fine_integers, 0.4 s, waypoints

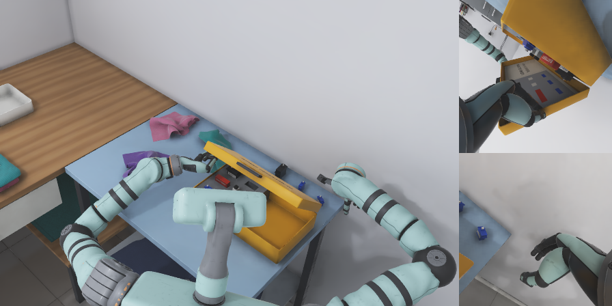R 627 -292 895, -1 1 -100, 84 -55 -1, 36, tips 13 15 104, 18 63 105, 3 64 105. L 675 139 949, 89 -42 19, 43 90 0, 0, tips 13 -32 104, 14 -41 105, 6 -37 54. Base. Camera -405 -142 1910, 74 16 -65, 26 -96 6
62734,-29155,89524,-27561,-14888,37,3554,1285,1527,10439,1773,6325,10520,348,6357,10514,67463,13910,94906,3059,13512,-3726,0,1341,-3162,10390,1425,-4132,10491,552,-3698,5357,0,0,0

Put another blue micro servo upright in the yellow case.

70742,-20187,85846,-29962,-9318,-37,3541,1291,1508,10442,1770,6392,10551,349,6361,10518,67246,14081,94719,3047,13408,-3733,0,1500,-5021,9602,1809,-2240,9529,549,-3699,5346,-1,-2,-1
